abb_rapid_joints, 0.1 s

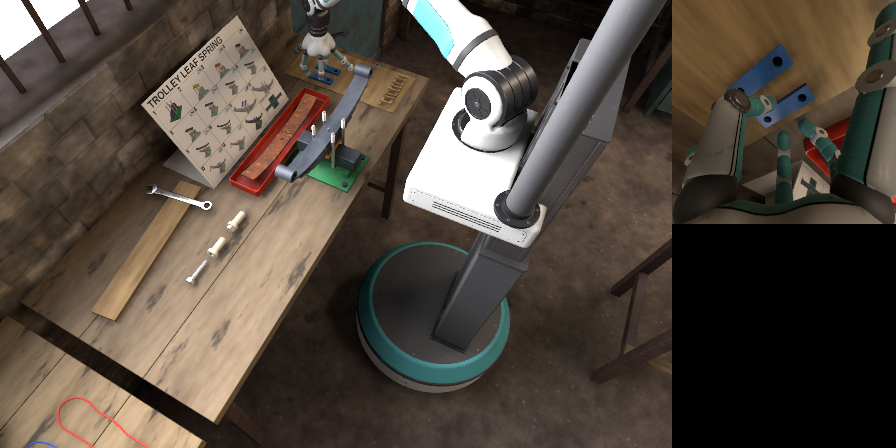R joints 27 66 67 0 48 -116, 650 -306 894, 0 0 -100, 3 100 0, 39, tips 0 -28 147, 113 -37 129, 16 22 147, -16 22 146, -113 -36 129. Torso joints 812. Base. Camera 34 795 1923, 24 -47 -85, -89 -45 0
MoveAbsJ [27.5,65.5,66.7,0.1,47.8,-116.0], vmax, fine, tool0;
g_MoveTo 39.3;
Set_thumb [0.0,-27.8,146.5];
Set_index [112.7,-36.5,129.2];
Set_middle [16.2,22.1,146.6];
Set_ring [-16.2,22.4,146.3];
Set_little [-112.7,-36.5,129.0];
Set_torso [811.5];
Set_base [0.0,0.0,0.0];

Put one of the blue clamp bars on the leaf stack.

MoveAbsJ [27.5,66.6,66.5,0.1,46.9,-116.2], vmax, fine, tool0;
g_MoveTo 39.6;
Set_thumb [0.0,-28.1,146.6];
Set_index [113.2,-36.7,129.1];
Set_middle [16.3,22.2,146.7];
Set_ring [-16.1,22.6,146.6];
Set_little [-113.0,-36.5,128.8];
